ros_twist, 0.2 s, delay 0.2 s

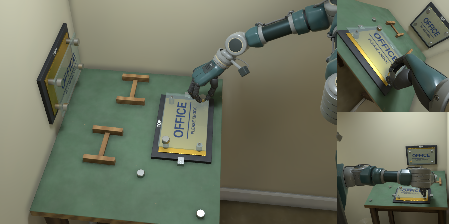R 258 -563 908, 0 1 -100, 100 7 0, 15, tips 20 33 124, 23 62 124, 5 65 125, -10 43 56, -22 42 51. Base. Camera 597 398 1919, -15 -67 -73, -98 21 1

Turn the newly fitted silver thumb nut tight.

twist: {linear: {x: 0.001, y: -0.002, z: 0.004}, angular: {x: 0.03, y: 0.00, z: -0.57}}
gripper: {position: 0.000}
thumb: {thumb_x: 0.000, thumb_y: 0.000, thumb_z: 0.000}
index: {index_x: 0.000, index_y: 0.000, index_z: 0.000}
middle: {middle_x: 0.000, middle_y: 0.000, middle_z: 0.000}
ring: {ring_x: 0.000, ring_y: 0.000, ring_z: 0.000}
little: {little_x: 0.000, little_y: 0.000, little_z: 0.000}
cmd_vel: {linear: {x: 0.000, y: 0.000}, angular: {z: 0.00}}
